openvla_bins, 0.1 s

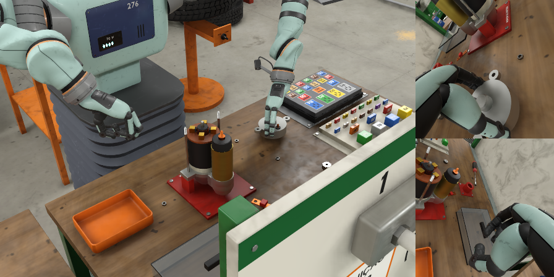R -166 3 912, 4 80 60, 98 9 -18, 8, tips 15 25 91, 15 54 92, 6 36 62. L 175 -41 1308, 3 80 60, 28 -58 77, 71, tips 12 1 105, 18 -83 106, 3 -82 105. Base. Camera 795, -3 -80 -60

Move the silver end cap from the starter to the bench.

128 128 128 128 128 128 26 128 128 128 128 128 128 128 128 128 128 131 130 128 128 128 176 128 128 128 128 128 128 128 128 128 128 128 128
